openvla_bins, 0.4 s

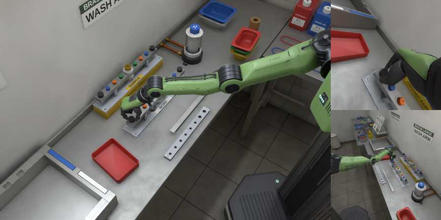R -146 34 1375, -1 62 78, -100 -8 5, 13, tips 17 27 125, 15 65 125, 6 45 70, -11 42 61. Base. Camera 1183, 1 -62 -79

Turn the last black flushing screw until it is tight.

128 128 128 128 128 128 46 119 127 128 137 129 128 128 128 128 128 128 128 128 128 128
